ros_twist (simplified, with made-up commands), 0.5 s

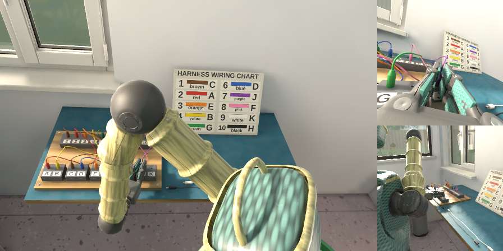R 565 -219 80, 33 -94 2, -94 -33 -1, 11. Base. Camera 105 245 931, 37 -62 -69, -81 -58 10

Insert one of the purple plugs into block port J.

twist: {linear: {x: 0.000, y: 0.001, z: -0.009}, angular: {x: -0.01, y: -0.01, z: 0.00}}
gripper: {position: 0.000}
cmd_vel: {linear: {x: 0.000, y: 0.000}, angular: {z: 0.000}}
